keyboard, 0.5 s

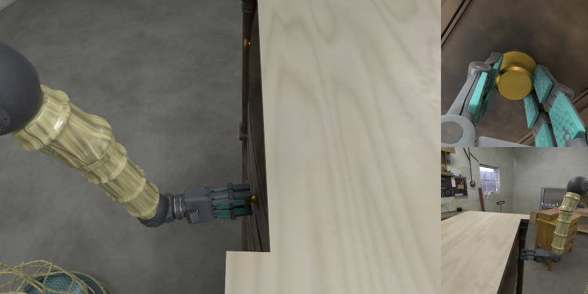R 16 689 335, 100 -1 8, 4 91 -42, 38. Camera 772, -5 81 59, 100 6 0

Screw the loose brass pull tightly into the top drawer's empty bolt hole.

> d2 r1 w1 k3 z19
